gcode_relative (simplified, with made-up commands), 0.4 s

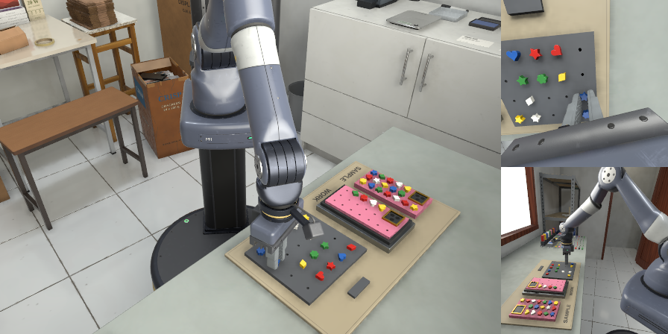R 572 94 853, 0 0 -100, 78 -62 0, 15. Base. Camera 1116 5 1470, -80 6 -59, 8 100 -1

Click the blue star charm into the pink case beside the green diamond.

G91 G1 X-8.7 Y8.6 Z26.4 A0.0 B0.0 C0.0 S0.5
